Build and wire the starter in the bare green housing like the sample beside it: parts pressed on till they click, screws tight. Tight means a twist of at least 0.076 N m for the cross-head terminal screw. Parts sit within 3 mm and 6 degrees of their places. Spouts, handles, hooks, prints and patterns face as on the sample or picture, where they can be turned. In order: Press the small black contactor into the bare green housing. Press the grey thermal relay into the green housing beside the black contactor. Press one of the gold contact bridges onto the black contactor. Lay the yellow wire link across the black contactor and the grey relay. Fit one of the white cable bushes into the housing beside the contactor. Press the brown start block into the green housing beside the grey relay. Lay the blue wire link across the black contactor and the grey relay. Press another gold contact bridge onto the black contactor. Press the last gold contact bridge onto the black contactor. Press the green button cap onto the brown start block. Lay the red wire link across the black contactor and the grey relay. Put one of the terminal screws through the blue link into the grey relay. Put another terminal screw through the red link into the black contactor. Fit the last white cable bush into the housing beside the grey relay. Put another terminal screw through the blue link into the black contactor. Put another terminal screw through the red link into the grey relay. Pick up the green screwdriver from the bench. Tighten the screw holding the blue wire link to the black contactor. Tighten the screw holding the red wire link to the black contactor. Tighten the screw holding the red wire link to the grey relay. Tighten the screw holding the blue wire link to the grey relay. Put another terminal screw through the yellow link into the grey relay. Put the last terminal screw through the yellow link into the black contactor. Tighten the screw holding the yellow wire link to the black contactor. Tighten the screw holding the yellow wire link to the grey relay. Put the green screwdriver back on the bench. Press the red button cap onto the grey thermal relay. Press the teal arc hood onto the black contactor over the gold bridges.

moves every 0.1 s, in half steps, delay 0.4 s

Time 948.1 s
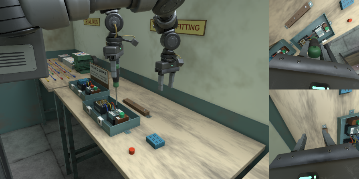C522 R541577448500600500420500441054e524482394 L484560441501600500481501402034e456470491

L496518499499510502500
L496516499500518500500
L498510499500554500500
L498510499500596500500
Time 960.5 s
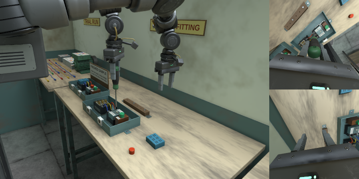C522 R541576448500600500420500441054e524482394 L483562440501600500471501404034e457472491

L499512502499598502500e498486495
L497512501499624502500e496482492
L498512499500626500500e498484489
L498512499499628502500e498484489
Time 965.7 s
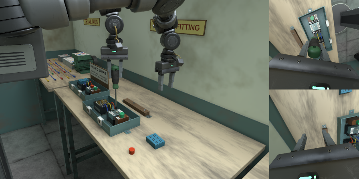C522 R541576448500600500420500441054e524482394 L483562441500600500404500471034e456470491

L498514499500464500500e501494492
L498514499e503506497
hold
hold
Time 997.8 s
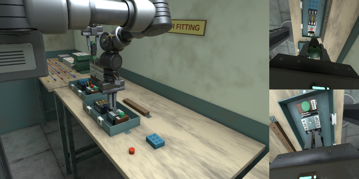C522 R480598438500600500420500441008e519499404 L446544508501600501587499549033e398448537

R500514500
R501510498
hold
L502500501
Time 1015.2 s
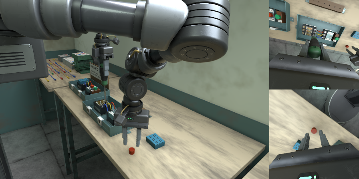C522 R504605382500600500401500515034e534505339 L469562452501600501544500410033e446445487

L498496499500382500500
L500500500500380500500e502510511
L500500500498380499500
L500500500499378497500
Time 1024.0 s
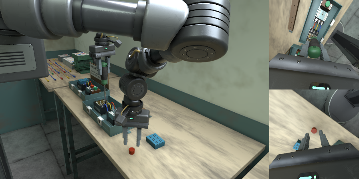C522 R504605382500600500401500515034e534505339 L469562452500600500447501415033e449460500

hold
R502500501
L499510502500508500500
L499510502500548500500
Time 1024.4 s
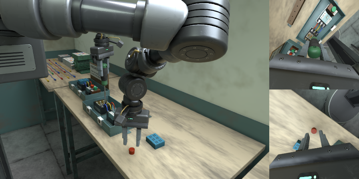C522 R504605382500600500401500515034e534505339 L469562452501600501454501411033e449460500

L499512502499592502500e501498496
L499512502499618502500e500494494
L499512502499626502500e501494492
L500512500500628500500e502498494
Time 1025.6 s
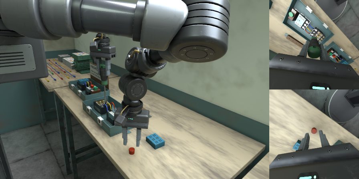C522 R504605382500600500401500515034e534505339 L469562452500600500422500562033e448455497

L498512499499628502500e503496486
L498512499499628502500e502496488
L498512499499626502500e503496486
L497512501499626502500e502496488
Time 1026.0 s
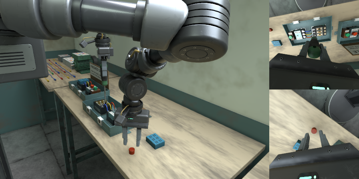C522 R504604382500600500401500515034e534505339 L469562452500600500495500600033e448453494

L497512501499626502500e503496486
L497512501499628502500e503496486
L498512499501628503500e504496484
L498512499501628503500e504498484
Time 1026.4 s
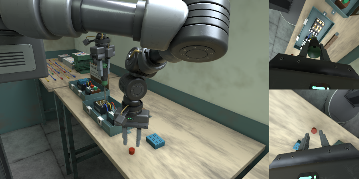C522 R504605382500600500401500515034e534505339 L469562452500600500571500570033e447450492

L497512501501628503500e504498484
L497512501499628502500e506510502
L497512501499628502500e506514507
L499512502499626502500
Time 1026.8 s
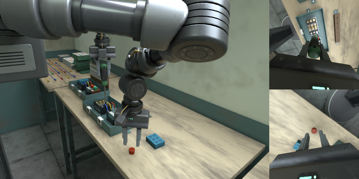C522 R504605382500600500401500515034e534505339 L469562452500600501600500492033e447448489

L499510502499616502500
L499504502499560502500
L500496500500494500500
L500494500500432500500
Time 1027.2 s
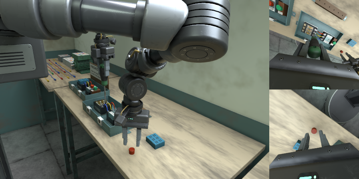C522 R504605382500600500401500515034e534505339 L469562452501600501560500420033e447448489

L498494499500394500500e500504506
L497498501500376500500
L498498499500372500500
L500498500498372499500e502512511
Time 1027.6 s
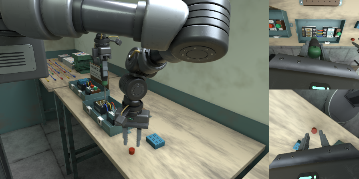C522 R504605382500600500401500515034e534505339 L469562452501600500554500416033e446447490

L502500501498372499500
L500500500500372500500
L500500500500372500500e504514512
L500498500501370498500
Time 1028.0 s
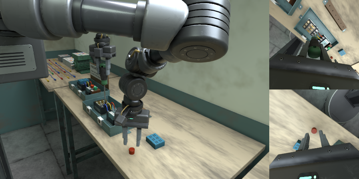C522 R504604382500600500401500515034e534505339 L469562452500600501599500486033e447450492

L500500500501370498500
L498500499500372500500e502512511
L500500500498372499500
L500498500498372499500
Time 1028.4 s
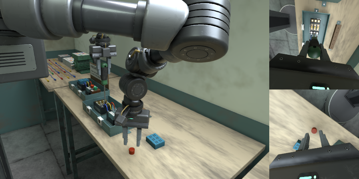C522 R504605382500600500401500515034e534505339 L469562452500600500574500567033e447452495

L500500500500370500500e500512511
L499500502500372500500
L498500499500372500500
L498498499500372500500e502512511
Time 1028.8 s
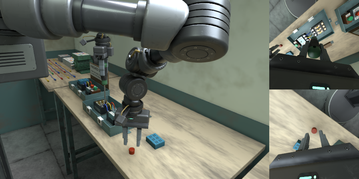C522 R504605382500600500401500515034e534505339 L469562452500600499495501600033e448455498

L500500500500370500500
L499500502500370500500e502508505
L498500499500372500500
L498498499500372500500
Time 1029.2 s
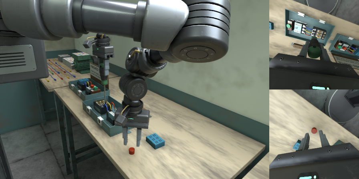C522 R504605382500600500401500515034e534505339 L469562452500600499420500560033e448458500

L498498499500372500500e502512507
L500500500498370499500
L500502500500378500500e503510503
L500508500500422500500
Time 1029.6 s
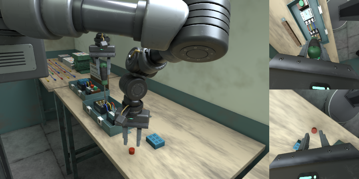C522 R504605382500600500401500515034e534505339 L469562452500600500403500477033e448460501

L500514500500466500500
L498514499
L498512499500500500500
hold
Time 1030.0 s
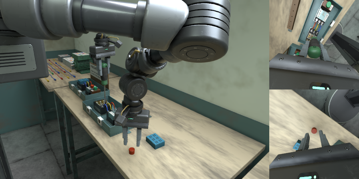C522 R504605382500600500401500515034e534505339 L469562452500600500446500416033e449462502

L499512502
hold
L499512502499526502500
L499512502500570500500
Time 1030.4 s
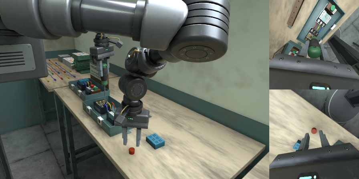C522 R504605382500600500401500515034e534505339 L469562452501600501449501414033e449463502

L499512502499608502500e500496494
L499512502499622502500e501494492
L500512500501626503500e503496493
L500512500500626500500e503498493
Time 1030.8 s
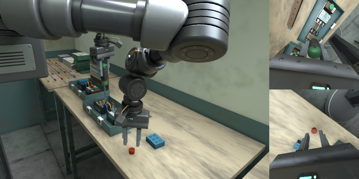C522 R504605382500600500401500515034e534505339 L469562452501600500434501425033e449463502

L500512500499626502500e501496492
L500512500499626502500e501496492
L500512500499624502500e502494490
L498512499500626500500
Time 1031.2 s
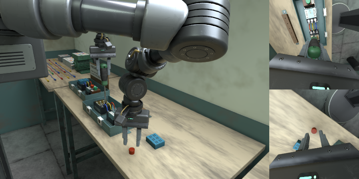C522 R504605382500600500401500515034e534505339 L469562452501600500400501498033e449460500

L498512499500628500500
L498512499499626502500
L499512502499626502500e502496490
L499514502499626502500e502492488
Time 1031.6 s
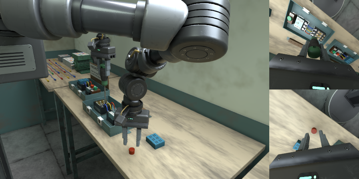C522 R504604382500600500401500515034e534505339 L469562452500600500431500573033e448457498

L498514499499628502500e503494486
L498514499499626502500e503496486
L498514499501626503500
L497514501499626502500
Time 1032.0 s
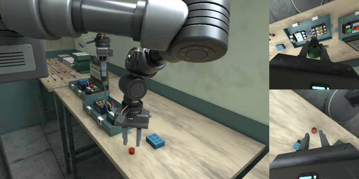C522 R504605382500600500401500515034e534505339 L469562452500600500509500600033e448455496

L497514501499624502500
L499514502499624502500e503496486
L499512502501626503500e504492482
L499512502501626503500e504494484
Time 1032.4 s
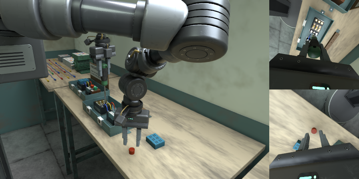C522 R504605382500600500401500515034e534505339 L469562452500600501580499560033e448452494

L498512499501626503500e504496484
L499512502501626503500e502496484
L499512502501610503500e503498486
L499512502499580502500e503500491
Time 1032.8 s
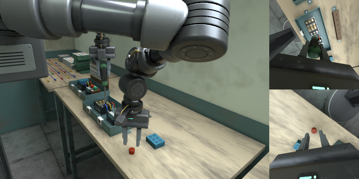C522 R504604382500600500401500515034e534505339 L469563452501600501598500481033e447450491

L497512501500556500500
L497512501500546500500
L499512502499544502500
L499512502501544503500
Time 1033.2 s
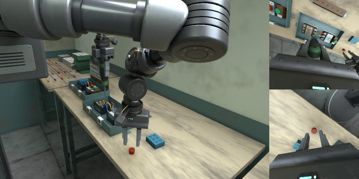C522 R504604382500600500401500515034e534505339 L469563452500600501562500421033e447448489

L502500501500500500500
hold
hold
hold
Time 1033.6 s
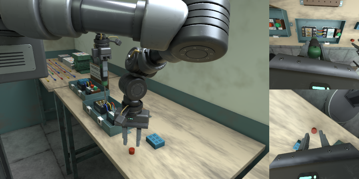C522 R504605382500600500401500515034e534505339 L469563452501600500537500407033e447447488

hold
L500490500500496500500
L500480500500484500500
L500472500500446500500
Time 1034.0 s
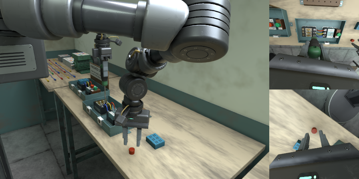C522 R504605382500600500401500515034e534505339 L469563452500600500544500410033e447447489

L500470500500406500500e488484504
L500472500500382500500e489488507
L500476500500376500500e490492509
L500482500501376498500e493500512
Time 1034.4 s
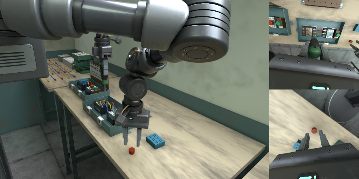C522 R504605382500600500401500515034e534505339 L469560452500600500557500418033e445446489

L500486500499376497500e495502513
L503490497498378499500e500506511
L505494491498376499500e506510507
L509498486500376500500e511516500
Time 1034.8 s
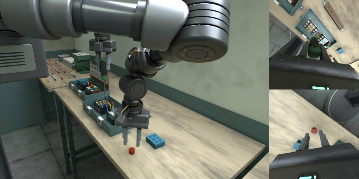C522 R504605382500600500401500515034e534505339 L469555452500600501599500485033e443444491

L513500481500376500500e513518494
L517500477500376500500e516518491
L520500475501376498500e517518489
L521500472499376497500e518520487
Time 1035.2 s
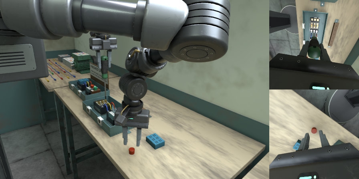C522 R504605382500600500401500515034e534505339 L470554451500600500577500564033e444446493

L521500472499376497500e518522487
L519498471498376499500e518522485
L519498473498376499500e518522485
L518500475500376500500e518524487
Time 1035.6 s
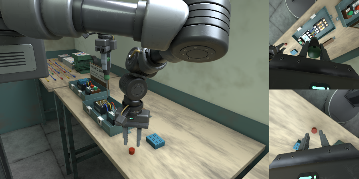C522 R504605382500600500401500515034e534505339 L474554446500600500502500600033e447450491

L517500478500376500500e517524489
L513500483498374499500e513522494
L508500490499376497500
L502506494498376499500
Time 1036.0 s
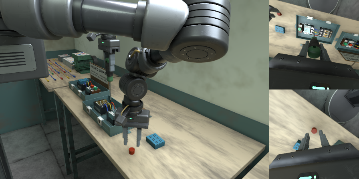C522 R504605382500600500401500515034e534505339 L478554441500600500427500568033e451454488

L499510497500376500500
L500514500500374500500
L500516500500376500500e511530506
L500520500498378499500e511534506
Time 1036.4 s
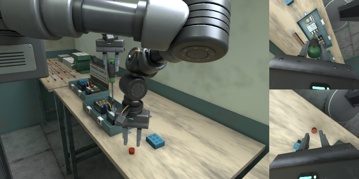C522 R504605382500600500401500515034e534505339 L480554438501600500401501490033e453459488

L498522499498384499500e509530505
L497516501500424500500e507524505
L500506500500468500500e504512501
hold
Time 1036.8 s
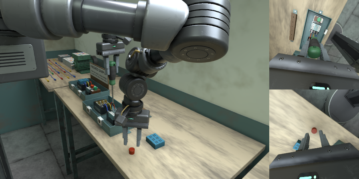C522 R504605382500600500401500515034e534505339 L480557438501600500443501418033e456466489

L498498499500500500500
L498500499
hold
L498504499500502500500
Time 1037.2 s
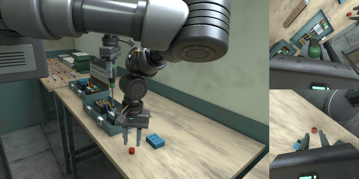C522 R504605382500600500401500515034e534505339 L480560438501600500473501404033e457469490

L498508499500506500500
L496514499500510500500
L496516499500510500500
L498514499500534500500
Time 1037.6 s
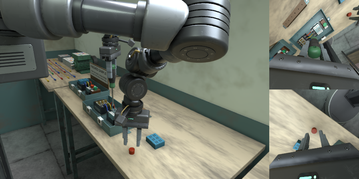C522 R504605382500600500401500515034e534505339 L480560438501600501473501404033e457469490

L497510501500576500500e498490495
L499510502499610502500e496484494
L500510500499622502500e496484492
L500510500501626503500e499488491
